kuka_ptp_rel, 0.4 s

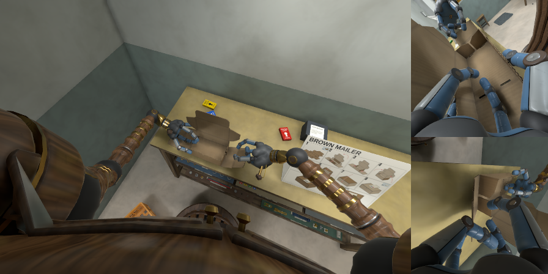R joints 88 50 -126 118 68 -45 -4, 485 -93 96, 20 70 -68, 74 35 58, 0, tips 0 35 122, 37 0 179, 0 37 179, -40 0 180. L joints 69 29 -82 69 100 -94 -11, 535 174 52, -20 -93 -32, -98 18 9, 131, tips 0 81 180, 15 0 179, -1 -69 178, -13 0 176. Torso joints 509. Base. Camera 97 13 916, 48 11 -87, 22 -98 0

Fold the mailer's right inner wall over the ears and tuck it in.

R: PTP_REL {A1 -3.76, A2 -4.11, A3 3.29, A4 5.03, A5 -8.28, A6 -5.81, A7 10.63}
R: SET_ring({ring_x 5.5, ring_y 0.2, ring_z -2.1})
L: PTP_REL {A1 -0.53, A2 0.16, A3 0.20, A4 -0.52, A5 0.18, A6 0.03, A7 0.02}
L: GRIP(114.0)
L: SET_ring({ring_x -4.4, ring_y 0.5, ring_z 1.6})
